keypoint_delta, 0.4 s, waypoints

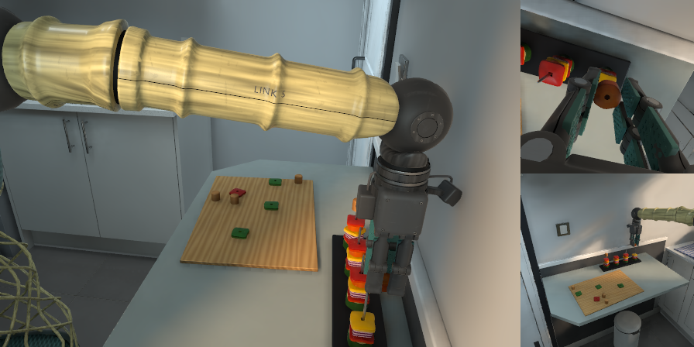R 177 373 461, 0 100 1, -16 1 -99, 27. Camera 525, 0 43 90, 100 -1 0

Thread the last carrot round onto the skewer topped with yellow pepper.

R484504503498500495501500504
